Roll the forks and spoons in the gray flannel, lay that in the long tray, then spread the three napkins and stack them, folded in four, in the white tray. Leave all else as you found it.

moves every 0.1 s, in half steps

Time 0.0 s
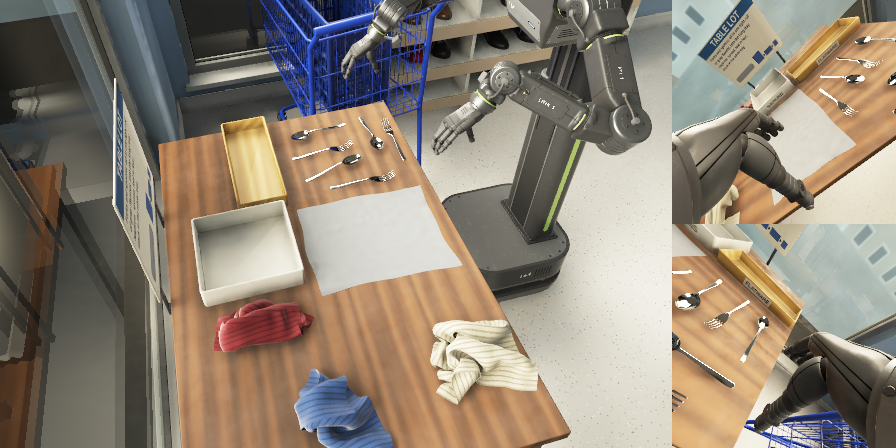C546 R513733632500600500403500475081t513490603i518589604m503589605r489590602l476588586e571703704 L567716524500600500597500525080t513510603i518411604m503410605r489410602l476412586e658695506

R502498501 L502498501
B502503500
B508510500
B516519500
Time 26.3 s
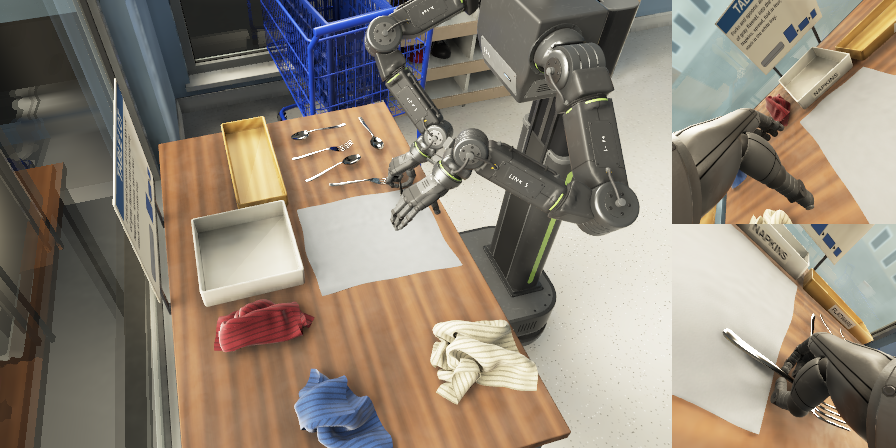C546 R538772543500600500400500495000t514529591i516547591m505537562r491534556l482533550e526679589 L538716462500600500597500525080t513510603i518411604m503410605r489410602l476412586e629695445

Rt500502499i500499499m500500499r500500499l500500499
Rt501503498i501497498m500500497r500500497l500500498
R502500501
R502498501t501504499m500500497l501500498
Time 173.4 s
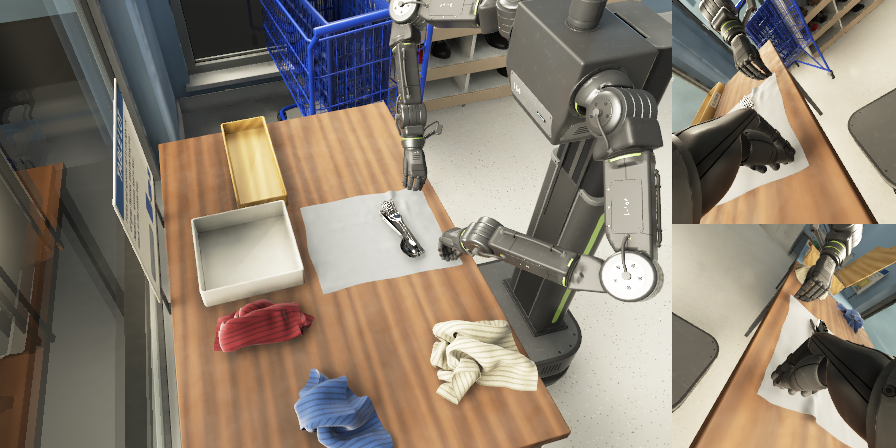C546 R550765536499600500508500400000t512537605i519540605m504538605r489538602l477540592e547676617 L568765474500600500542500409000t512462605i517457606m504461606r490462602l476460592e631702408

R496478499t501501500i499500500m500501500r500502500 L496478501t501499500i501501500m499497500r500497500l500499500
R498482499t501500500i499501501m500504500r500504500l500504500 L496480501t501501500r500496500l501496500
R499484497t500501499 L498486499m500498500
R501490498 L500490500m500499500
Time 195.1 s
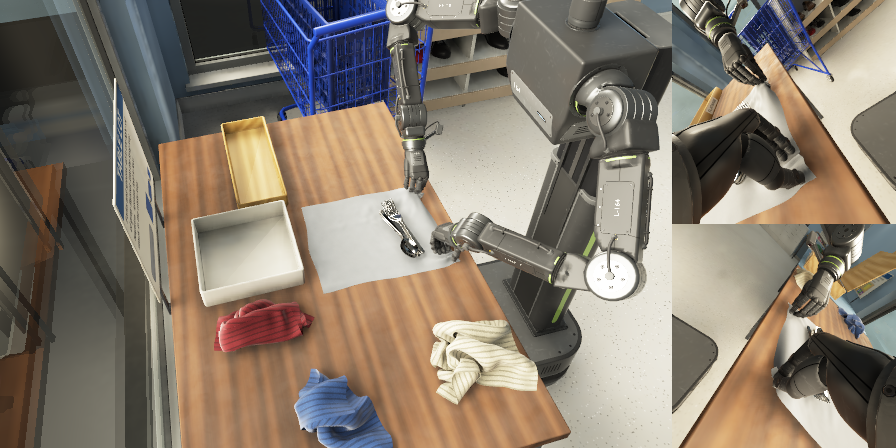C546 R551763532500600500511500401000t512535604i515541605m504541605r490539602l477540591e544675614 L565768480499600501538501408021t513489605i518455606m503456606r489458603l476458592e627707412

Li500507498m500506499
Lm500501499
Lr500501500
Lt500488499i500498501m501502499
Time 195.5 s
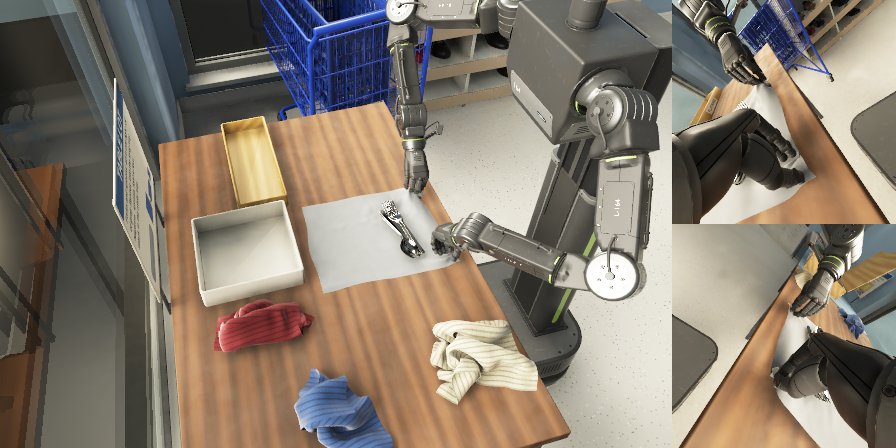C546 R551763532500600500511500401000t512536604i515542605m503541605r490539602l477540591e544675614 L565768480499600501538501408017t513488605i518461604m503456605r489462602l476460592e627707412

Lt500486498i500499500m501504499
Lt500484498i500501499m500506499
Lt501485497i499505498m500507498
hold
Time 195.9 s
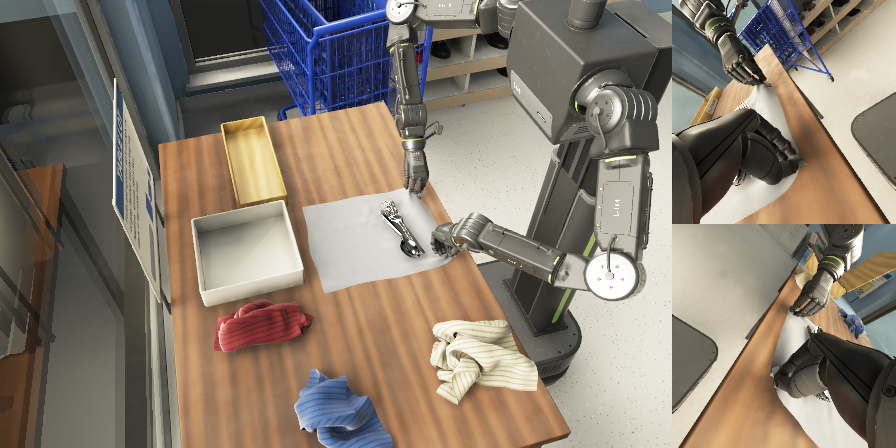C546 R551763532500600500511500401000t512536604i515542605m503541606r490539602l477540591e544675614 L565768480499600501538502408001t513474603i517461604m503459605r490463602l476460592e627707412

hold
Lt501493498i500505498m501506498
Lt501485495i499509496m501508497
L504504495t503476490i499514493m501510495
Lt503474489i499515492m501511495
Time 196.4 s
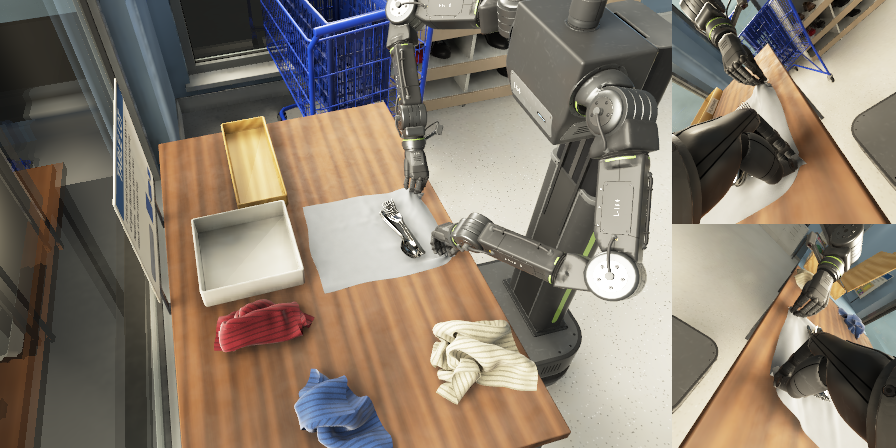C546 R551763532500600500511500401000t512536604i515542605m503541606r490539602l477540591e544675614 L564768480499600502538502408000t512473603i515461604m504460605r490463602l476460592e627707412

Lm501510495
L503504497t504474489i499516492
L503504497t503474488
hold
Lt503473488
hold
hold
hold
Li497517491
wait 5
R499498502 L501502496
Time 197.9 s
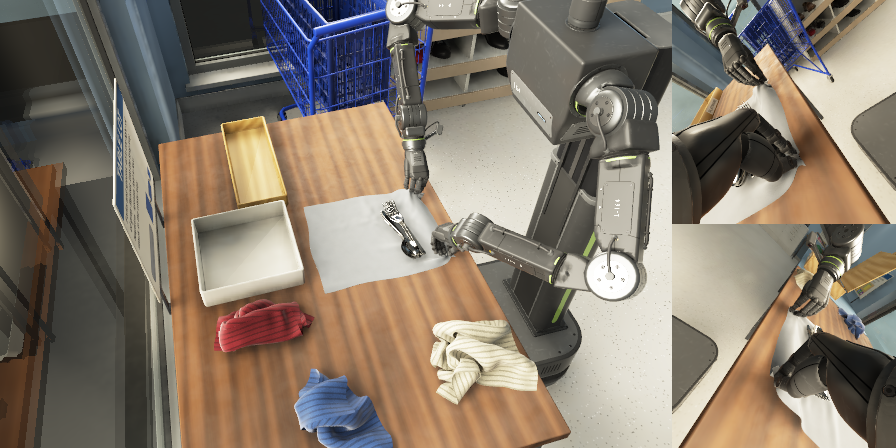C546 R551763531500600500511500401000t512536604i515543605m503542606r490539602l477540591e544675614 L565768480499600502538502408000t513471604i518460605m503460606r490463602l476460592e627707412

R499496502 L501498498
R497494501 L499490497
R497492503 L496482499
R497490503 L494474498
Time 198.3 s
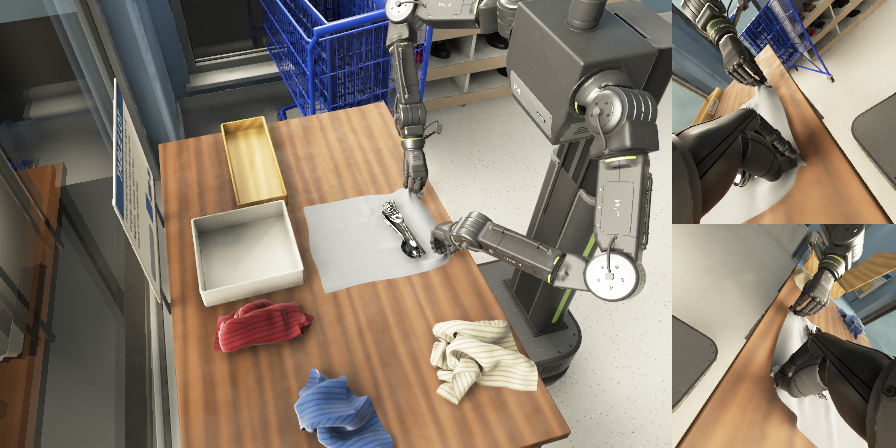C546 R550762531500600500511500401000t512536604i515543605m503542606r490539602l477540591e544674614 L564766480499600502538502408000t513471604i518460605m503460606r490462602l477460592e627706412

R496486505 L492470498
R492484504 L491470497500500500500
R491484503501500498500 L489468496
R487484502 L485472495501500498500
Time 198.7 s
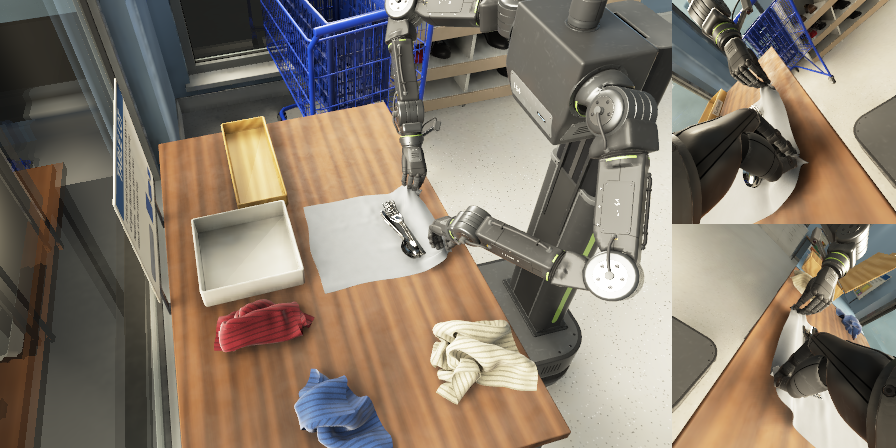C546 R549759532500600500511500401000t512537604i515543605m503542606r490539602l477540591e543672614 L562761480499600502538502408000t513471604i518460605m503460606r490462602l477460592e625705411

R480482502501500496500e489476488 L482474496501500496500
R477480501504500495500e489472490 L478476495502500494500
R475480500502500494500e488474486 L477476494500500494500
R473480499502500494500e490476491 L475478492500500494500
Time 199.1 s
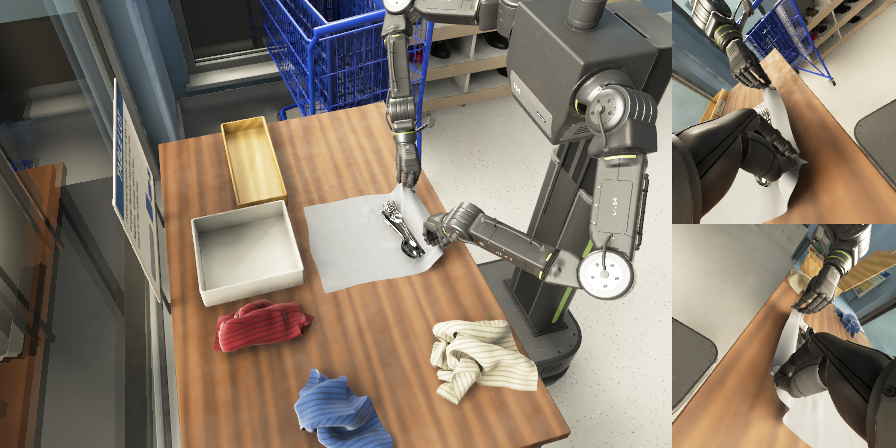C546 R545756532503600501512501401000t512537604i514543605m503542606r490539602l477540591e541667612 L558758480502600503538502408000t512470603i518460605m502460606r490462602l477460592e622704411

R471480499502500494500e494482494 L475478492500500494500
R471480499504502495500e497490497 L475482492502500492500
R472482497502502492500e497498495 L473484491501498492500
R470488496502500492500e500506500 L472486491
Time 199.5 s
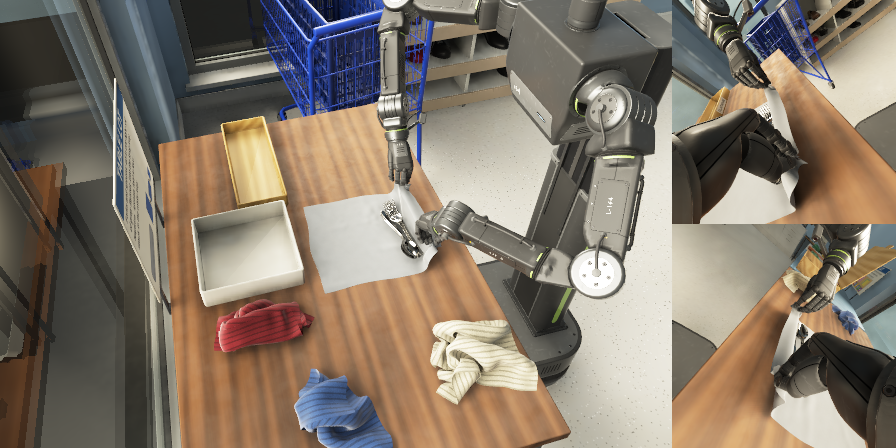C546 R540753531507600502511501401000t512537603i514543606m503542606r490539602l477540591e541665612 L554755479507600504538501408000t512470603i518460605m502459607r490462602l477460592e618704411

R468490496502500492500e499512496 L472488491500500494500
R468492496502500494500e501514498 L472490491502500494500
R468492496502500494500e499514496 L472492491502500494500
R472492497502500494500e498512493 L473492491502500494500
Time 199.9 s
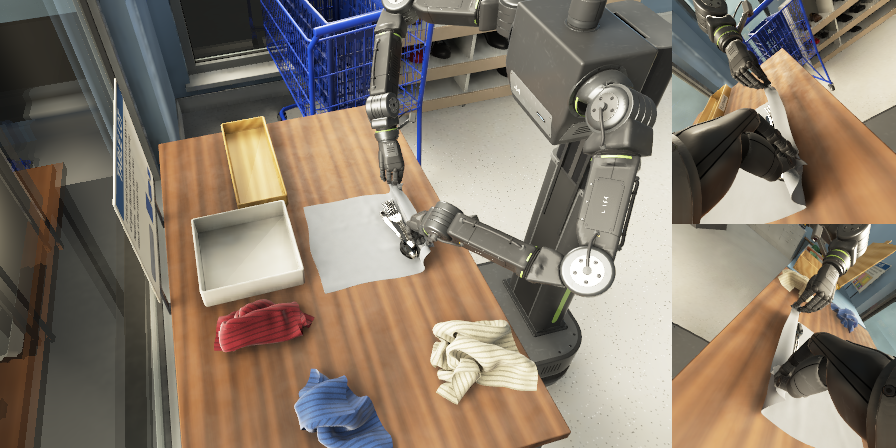C546 R535752530511599503512502401000t512537603i514543606m503542606r490539602l477540591e541667611 L549753477510599505538501408000t512470603i518460605m502459607r490462602l477460592e614704413

R473492498e496504492 L475492492499500496500
R479494499501502496500 L483494494499500496500
R485496499 L487496496
hold
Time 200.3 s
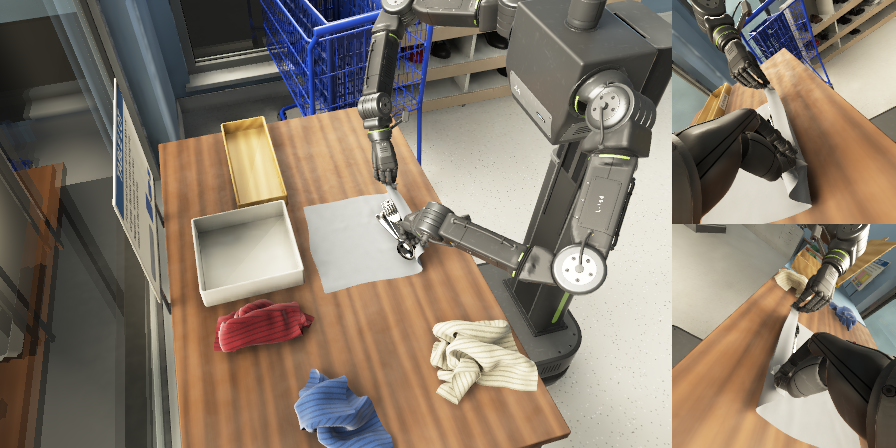C546 R531751529513599504512502401000t512537603i514543606m503543606r490539602l477540591e540668610 L546753477512599505538500407000t512470603i518460605m502459607r490462602l477460592e610705414

hold
hold
hold
R499500502501500498500 L499500496501498498500
R496502501 L497500495
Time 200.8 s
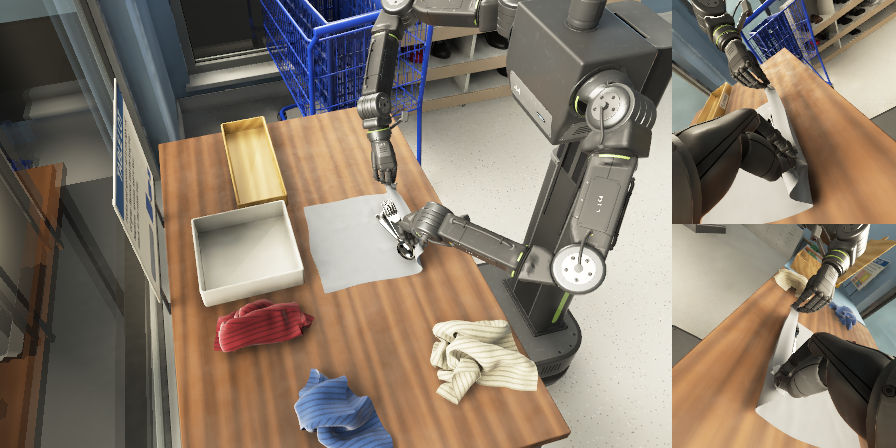C546 R531751529514599504512502401000t512537603i514543606m503543606r490539602l477540591e540668610 L545753477513599506538500408000t512470603i518460605m502459607r490462602l477460592e610705414

R489504501502500494500 L491500495502500494500
R484504499502500492500 L487500494501500492500
R478504497506500489500 L480502491501500490500
R476506496504500489500 L476504490502500488500
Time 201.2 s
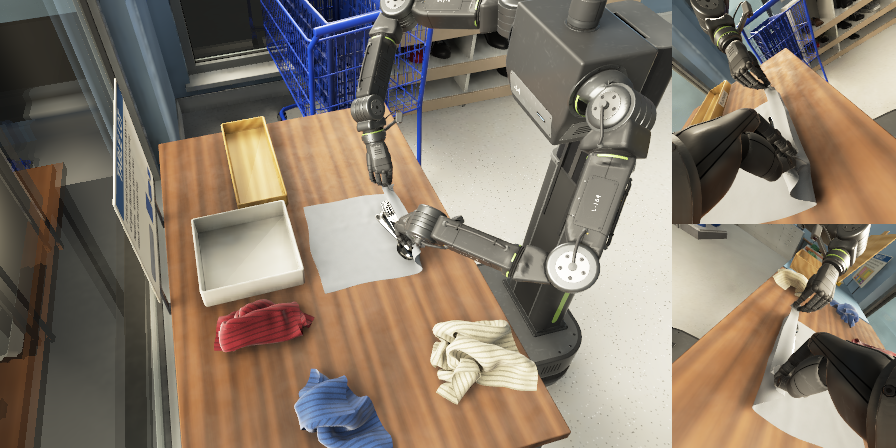C546 R528752529518598505512503401000t512537603i514543606m503543606r490539602l477540591e539670608 L543753476518598507538500408000t512470603i518460605m502459607r490462602l477460592e607705415

R474506496504500487500 L474506489502500486500
R474508496504502487500 L474504489502500486500
R474508496504502487500 L476504490502500486500
R472508495504500489500 L476504490502500486500e461490515
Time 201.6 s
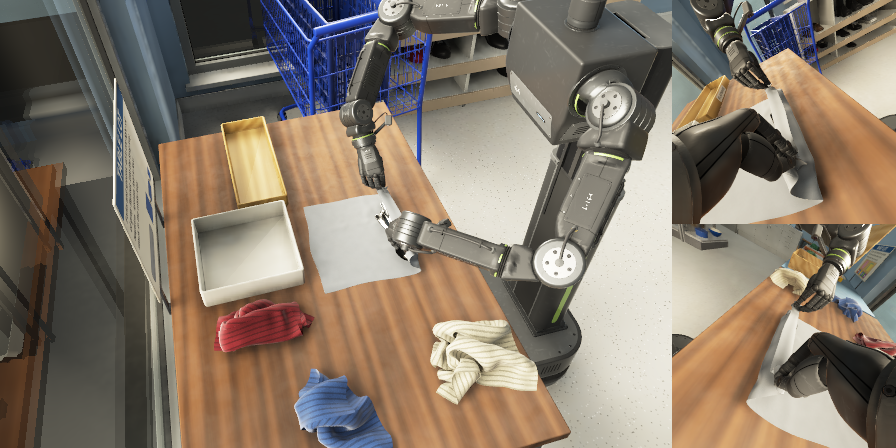C546 R524753528526596507512504401000t512537603i514543606m503543606r490539602l477540591e538673604 L539754475526596509538498407000t512470603i518460605m502459607r490462602l477460592e602705419

R474508496504500489500 L476506490502500486500e460486512
R474508496504500489500 L474506489502500488500e460484512
R474510496504502489500 L476508490502500488500e461486515
R475512498504502489500 L476508490501498490500e463488515
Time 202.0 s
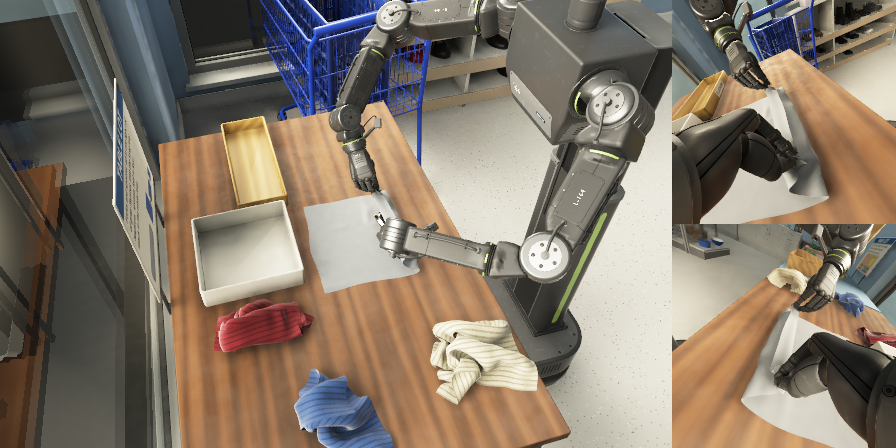C546 R520755526533594509513505401000t512537603i514543606m503543606r490539602l477540591e537676599 L535755474533594511538497407000t512470603i518460605m502459607r490462602l477460592e596703421

R477516499503500491500 L478512491501498490500e465488516
R480516498503500491500 L478512491501500492500e465488518
R480518498503500491500 L480514491501500492500e464488520
R480518498505500491500 L480514491501500492500e465488522
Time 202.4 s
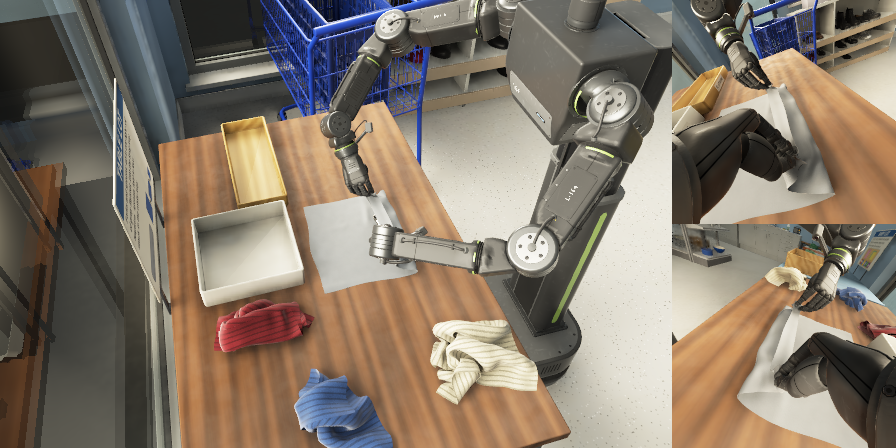C546 R516757526539592510513505401000t511537603i514543606m502543607r490539602l477540591e536679593 L531758473538592512538497407000t512470603i518460605m502459607r490462602l477460592e590701424

R478518497504500493500 L480514491501500490500e464490526
R480518498504500493500 L480514489501500490500e463488528
R482516498502500492500 L482512490501500492500e464488526
R484514499502502492500 L484510492500500494500e468488525
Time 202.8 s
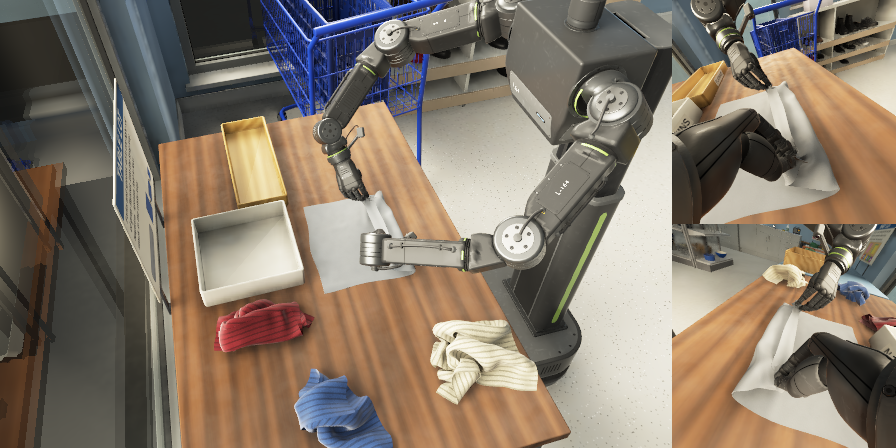C546 R513760525543589512514506401000t511537603i514543606m502543607r490539602l477540591e535683586 L527760472543589513537496407000t512470603i518460605m502459607r490462602l477460592e585700428

R489512501 L490508492499500496500e475490519
R493508502 L493504496e479490514
L497502495
hold
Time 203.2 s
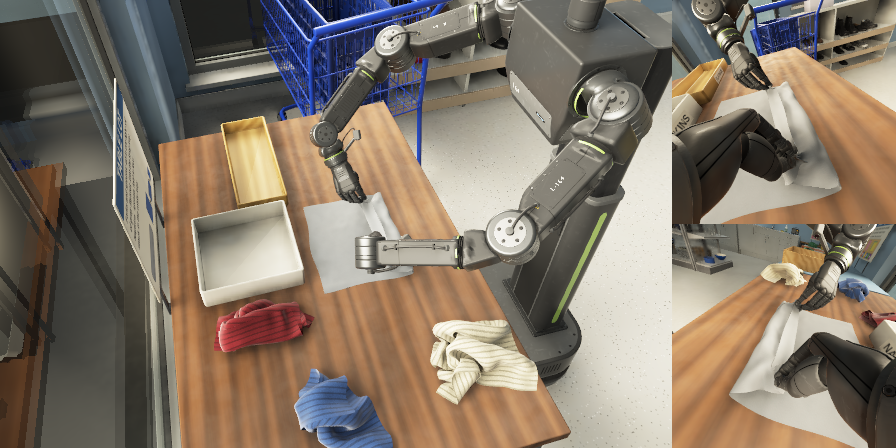C546 R511762525545589512513507401000t511537603i514543606m502543607r490539602l477540591e535685583 L526761471544589513537495407000t512470603i518460605m502459607r490462602l477460592e582698430

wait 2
Rt504518491 Li497516491
Rt503510495i502492497m501497497r499505501l498505501 Lt503483493i498508496m501504496r499494501l499495501
Rt502493500i503505500m501509500r499511501l498512502 Lt502499499i499493500m501491499r499486501l498486501
Rt501482501i502514499m501513499r499518500l499521501 Lt501511501i500483501m501485499r500480501l499481501
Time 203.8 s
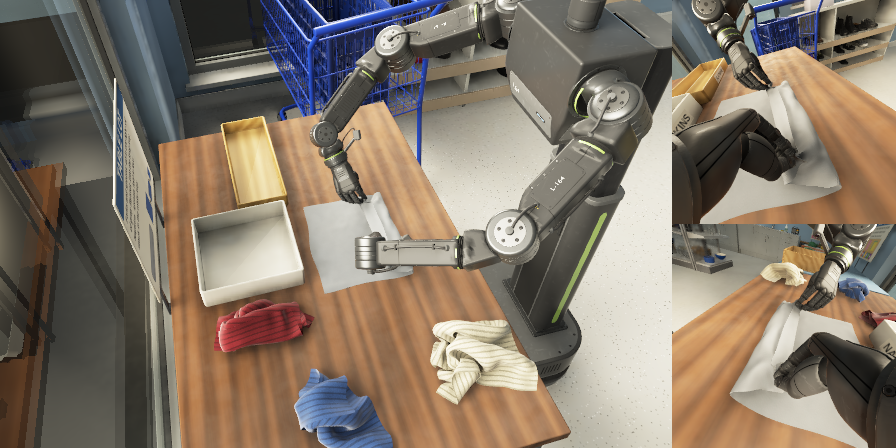C546 R511762525545589512513507401000t512536603i516544606m503546606r489543603l475544592e535685583 L526761471544589513537495407000t511468603i517457605m502456606r489457603l475455593e582698430

R502498501501500498500t501481501i501515500m501516499r500514500l500516500 Lt501515502i500481500m501483499r500486500l501482499
R502498501t500486501i501513500m500511499r501508499l501508499 Li500484500r501492499
Rm500505499r501507500l502505499 Lt500506501i500493500r501495499l502495499
Rm500501500 Lt500501500i500499500
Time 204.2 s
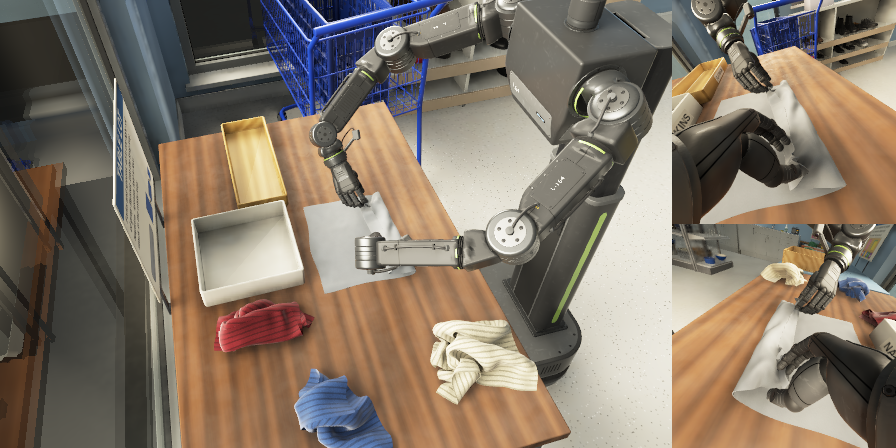C546 R511762525546588512513507401029t513518604i518560605m503561605r490558602l476560592e535685582 L526761471544589513537495407031t512482605i517438605m503439605r489442602l476438592e582698430

Lr500497500
Rl500501500
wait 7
L504498501
hold
hold
L502498501
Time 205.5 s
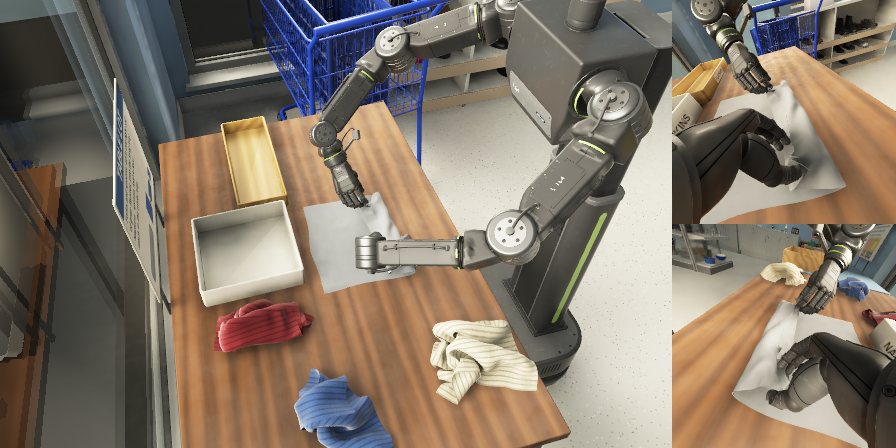C546 R511762525546588512513507401030t513517604i518560605m504561605r490561602l477563592e535685582 L526761471544589513537495407030t512482605i518439605m503439605r490439602l477437592e582698430

hold
hold
R502496501 L502496501
R502494501 L502494501
R499488502 L501488498e492490499
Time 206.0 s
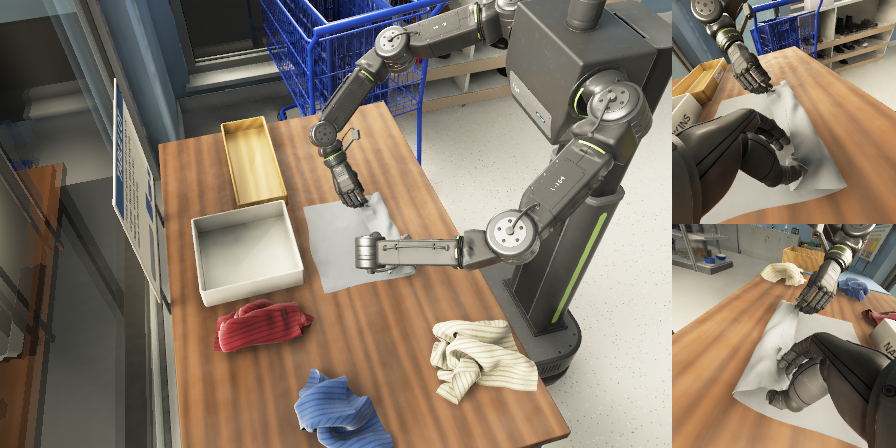C546 R511761525546588512513507401030t513517604i518560605m504561605r490561602l477563592e535685582 L526761471544589513537495407030t512482605i518439605m503439605r490439602l477437592e582698430

R497484503 L499484496e492488498
R494478504 L498480493e491488497
R494476504499500502500 L496478492500498500500e495490496
R496474505501502504500 L499476491499496502500e500488487
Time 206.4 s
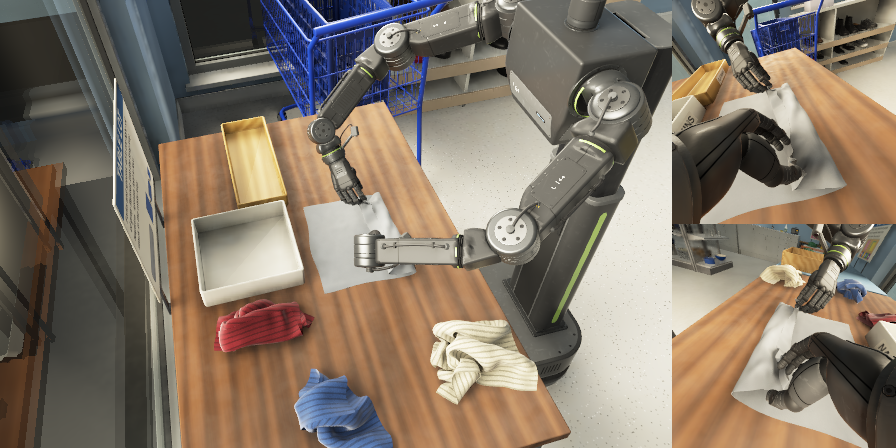C546 R510759525545588512513507401030t513517604i518560605m504561605r490561602l477563592e535683583 L525758470544589513537495407030t512482605i518439605m503439605r490439602l477437592e581696428

R498474506502506507500 L501474492496492505500e509488478
R502472507502514513500 L505474491493486508500
R505470510501520517500 L509474490487480513500
R509472511501524521500 L514474490486476516500
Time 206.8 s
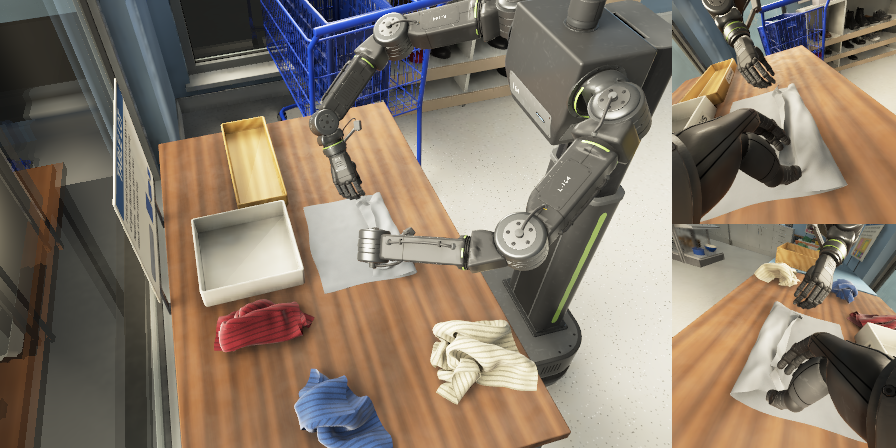C546 R509755526540591511506509401030t513517604i518560605m504561605r490561602l477563592e535678590 L525754468540591513544493410030t512482605i518439605m503439605r489439602l477437592e585694423

R511472512502528526500 L516472490483474520500
R511472510501530528500e507444557 L518472491482472522500
R513472511501530528500e505440548 L516472490482470522500
R514474509503528524500e508442540 L515474492485472520500
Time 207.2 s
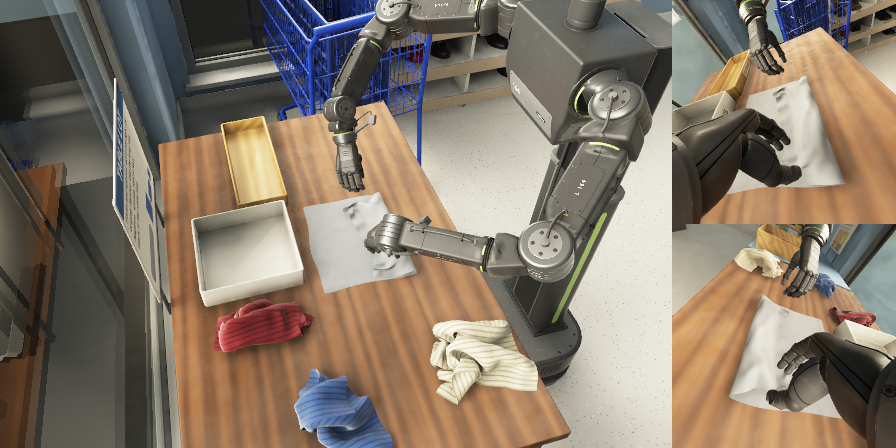C546 R510750528527596506488510401030t513517604i518560605m504561605r490561602l477563592e536669601 L527750466527596508558490419030t512482605i518439605m503439605r489439602l477437592e593690413

R512476508501524521500e507450530 L513478492488476517500
R511480506501518515500e505460518 L510482495492482512500
R507486504499512510500e500472506 L507488498495488509500
Re499486502 L504494499
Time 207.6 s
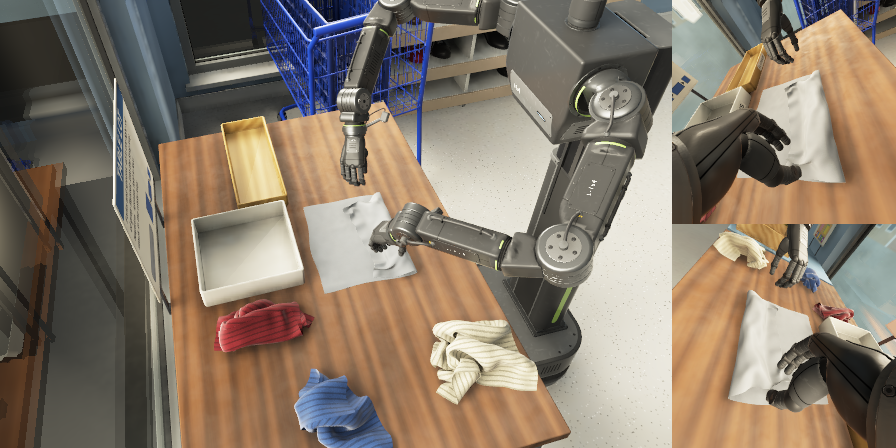C546 R511747529518598504476509403030t513517604i518560605m504561605r490561602l477563592e537662605 L528747465518598505569491428030t512482605i518439605m503439605r489439602l477437592e598688409

hold
hold
hold
R504500499499504502500t500495500i500506500m500506500r500506500l500506500 L504498501500496500500t500505500i500495500m500495500r500495500l500494500
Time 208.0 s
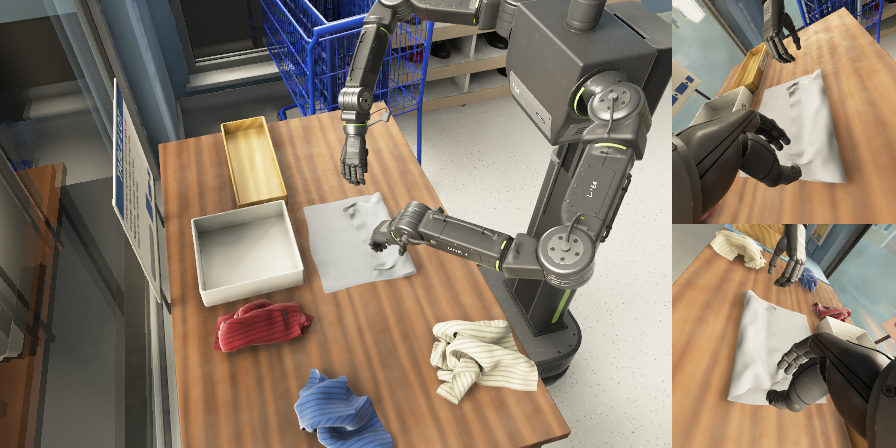C546 R511747529517598504474508404031t513517604i518561605m504561605r490561602l477563592e537661605 L528747465517598505569492428030t512482605i518439605m503439605r489439602l477437592e598688408

R505500497499510502500t500489500i500512500m500511500r500511500l500512500e500502500 L505500504500490500500t500511500i500489500m500489500r500489500l500489500
R509502492499518502500t500484500i500516500m500516500r500514500l500513499e501502503 L506502506501482503500t500516500i500484500m500485500r500486500l500485499
R510504489498526499500t500482500i500517500m500517500r500516500l500512497e501502503 L505504510501474503500t500518500i500483500m500483500r500484500l500486496
R513506485496534499500t500486500i500513500m500513500r500513499l500510496e501504503 L506506513503466503500t500514500i500488500m500486500r500488500l500489496
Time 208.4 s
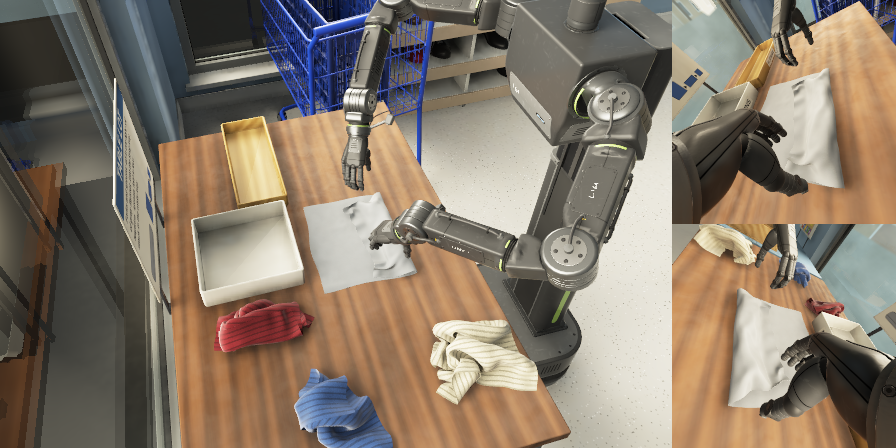C546 R512748528517599501464507407068t513499605i518580606m503580606r490579603l477579590e537661605 L528747466515599507577493436067t512500605i518421606m503421606r489422602l477420590e600688408

R516506484496540499500r500509499e503512503 L508506515504460501500i500492500r500491500
R518508483494542500500e508528513 L510508516506458502500
R519506481494544500500e513546517 L509508518505456504500
R517508480493544502500e517562518 L509508518505456504500
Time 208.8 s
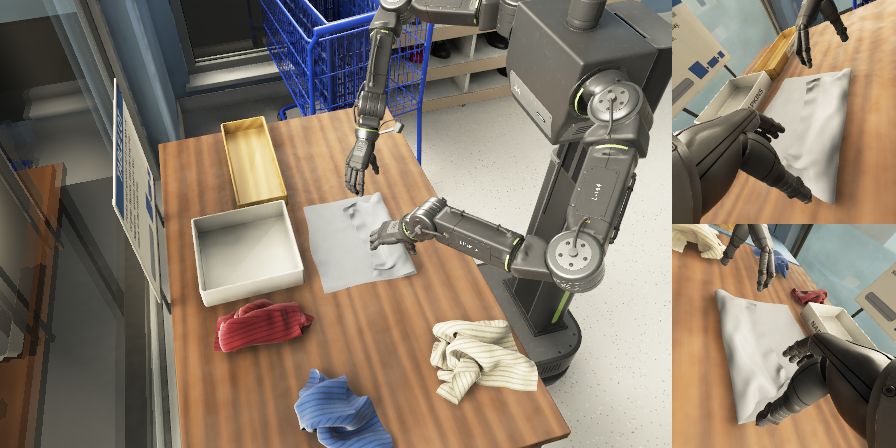C546 R515749525517598495443506418078t513494604i518585606m503584606r490585602l476584588e538664607 L530749469512598513590495457078t512506605i518415606m503415605r489415602l477415588e603690408

R515506480493546502500e518560516 L507506517505456504500
R514508482493546502500e518562510 L509508518505456504500
R515506480494546500500e515556505 L507508517505456504500
R515506480494546500500e513554498 L509508518505454504500
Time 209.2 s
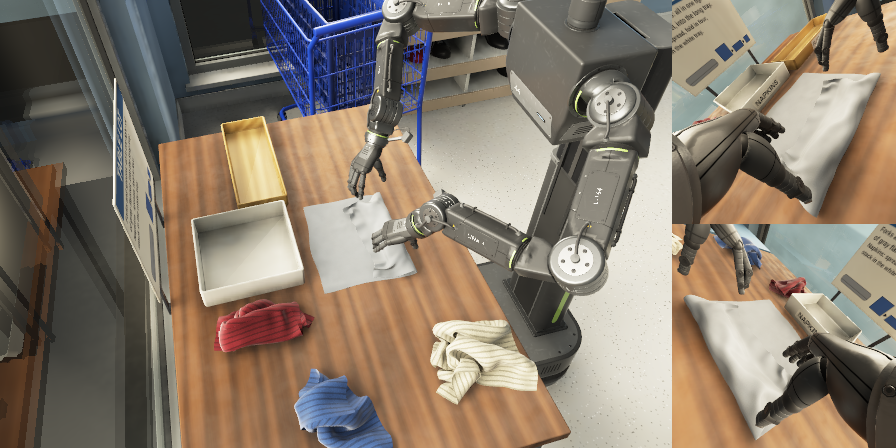C546 R517750521515598487424503435078t513494604i518585606m503584606r490585602l476584588e541674609 L530750472506598518598498481078t512506605i518415606m503415605r489415602l477415588e606694409

R517506480494546500500 L509508518505456504500
R516508482493544502500 L509508518505456504500
R517508480493544502500 L507508517505456504500
R517510480493542502500 L507508517505458504500
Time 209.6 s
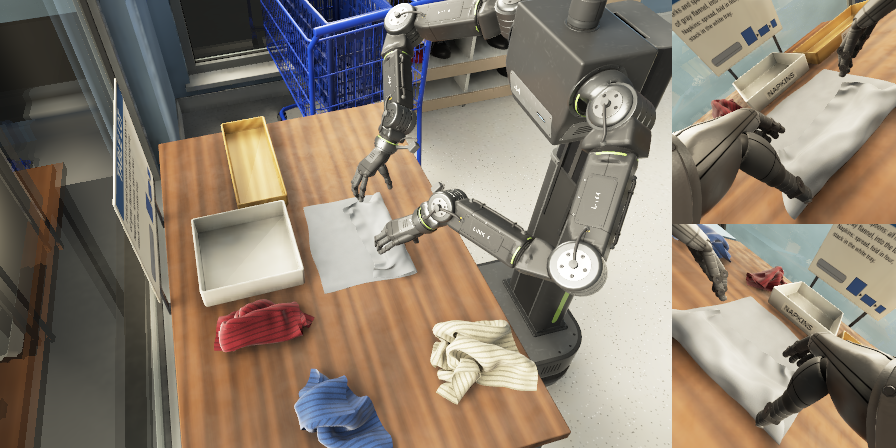C546 R519752518510598481410501457078t513494604i518585606m503584606r490585602l476584588e543682608 L531752475499598522600499506078t512506605i518415606m503415605r489415602l477415588e608701412

R515510480494538500500 L506510519506462502500
R515516480496530501500 L506516521504470501500
R513520479497522501500 L505520523502478501500
R514526477 L503526524499486502500
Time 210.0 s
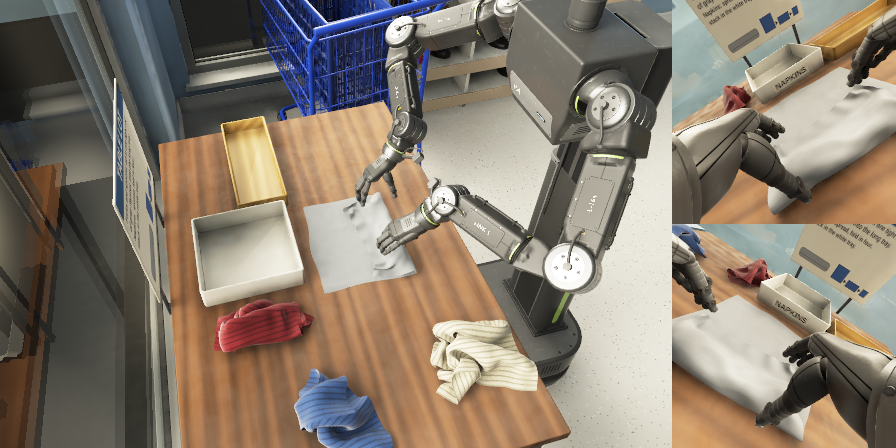C546 R521754514506597477404500473078t513494604i518585606m503584606r490585602l476584588e544689604 L532754478495597524597500523078t512506605i518415606m503415605r489415602l477415588e609707417

R513530479500506500500 L501528523
R511530480e498518474 L499530523500498500500
R509530484e499516477 L500530519
R506528487e500514481 L499528515
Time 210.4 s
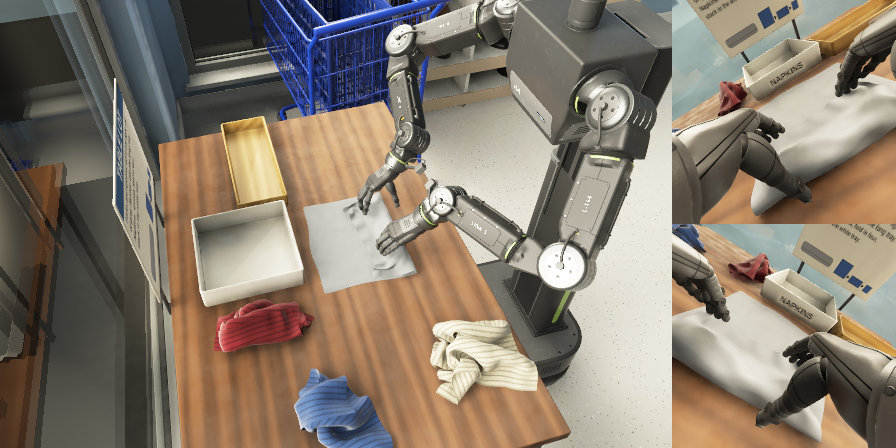C546 R523760511506597477403500475078t513494604i518585606m503584606r490585602l476584588e544693600 L531760482494597523597500525078t512506605i518415606m503415605r489415602l477415588e608711421

R506526489e503516484 L501526511
R504524493e504514489 L501524509
R503522497e503512491 L501524504
R504520499e502510492 L501520503
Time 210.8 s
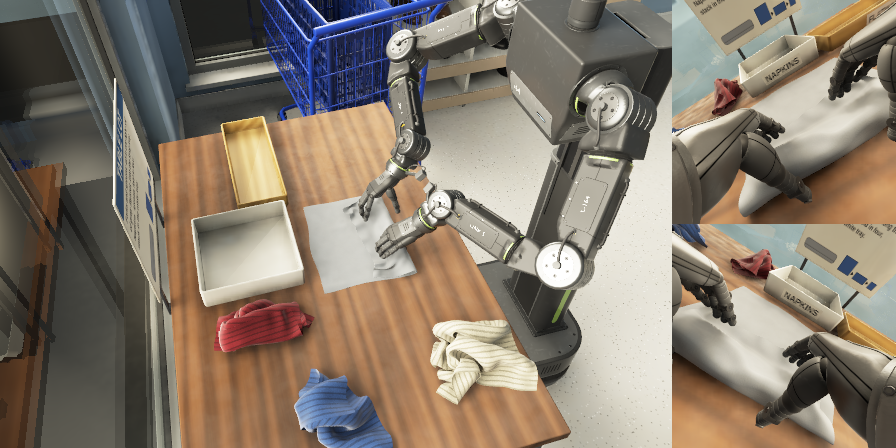C546 R523764509506597477403500475078t513494604i518585606m503584606r490585602l476584588e545696597 L531764483494597523597500525078t512506605i518415606m503415605r489415602l477415588e608712423

R503518499 L501518503
R503514499 L501512503
L501508503e496498501
R503504499
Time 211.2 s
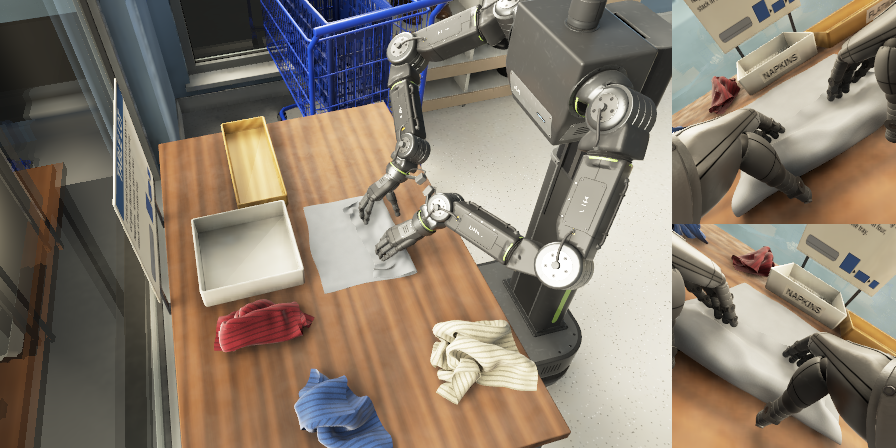C546 R523766509506597477403500475078t513494604i518585606m503584606r490585602l476584588e545697597 L531766483494597523597500525078t512506605i518415606m503415605r489415602l477415588e608713424

hold
R502500501
hold
L502500501
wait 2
R502500501t500503500i500498500m500498500r500496500l500498501 L502500501t500498500m500502500r500502500l500502501
R502502501t500505500i500496500m500496500r500494500l500496502 L502502501t500496500i500502500m500504500r500504500l500504502
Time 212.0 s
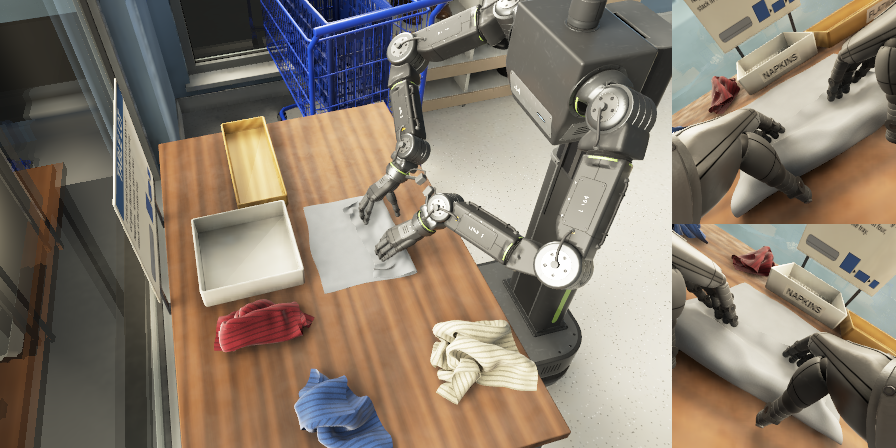C546 R523766509506597477403500475076t513495605i518584606m503584606r490584602l476584588e545697596 L531766483494597523597500525077t512505605i518415606m503415605r489416602l477416588e608713423

Rt500505500i500496500m500496500r500494500 Lm500504500r500504500
Rt500504500i500497500m500496500r500494500l500496502 Lt500497500i500502500m500505500r500504500l500503501
R502500501t500505500i500496500m500495500r500494500l500496502 Lt500497500i500503500m500505500r500504500l500504502
Rr500494500l500496502 Lt500497500m500505500r500504500
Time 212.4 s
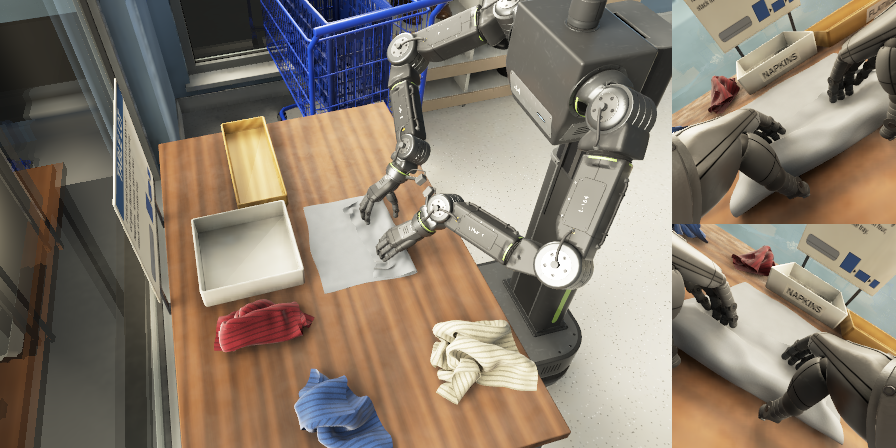C546 R523767509506597477403500475065t513501605i518579606m504578606r490576602l476579590e545697596 L531767483494597523597500525068t513501605i518418606m503421605r489421602l477421590e608713423

Rt500504500i500497500m500495500r500494500l501496501 Lt500497500i500503500m500505500r500505500l500505502
Rt500504500i500497500m500495500r500495500l501495501 Lt500497500i500502500m500505500r500504500l500505501
Rt500504500i500497500m500495500r500495500l500496500 Lt500497500i500502500m500505500r500505500l500505501
Rt500504500i500497500m500495500r500495500l499498499 Lt500497500i500502500m500505500r500505500l500505500
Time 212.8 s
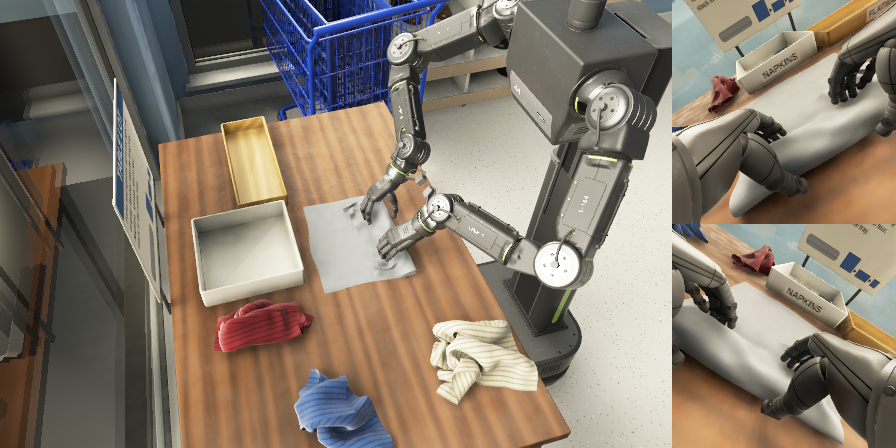C546 R523767509506597477403500475056t513505605i518575606m504573606r490570602l478571593e545697596 L531767483494597523597500525060t513497605i517422606m503427605r490426602l477426592e608713423

Rt500504500i500497500m500495500r500495500 Lt500497500m500505500r500505500l500505500
Rt500504500i500496500m500495500r500495500 Lt500497500i500502500m500505500r500505500l500504500
Rt500504500m500495500r500495500l500498499 Lt500497500m500505500r500505500l500504500
Rt500504500i500496500m500495500r500495500l500495500 Lt500497500i500502500m500505500r500505500l500504500
